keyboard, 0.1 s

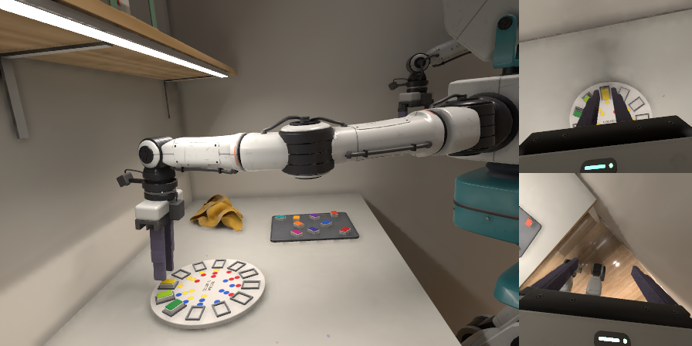R 536 168 1104, 0 100 0, 85 0 52, 128. L -235 334 626, -11 99 1, 14 0 99, 28. Camera 1165, -2 21 98, 100 8 0

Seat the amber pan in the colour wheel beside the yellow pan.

L> d8 r2 w9 e3
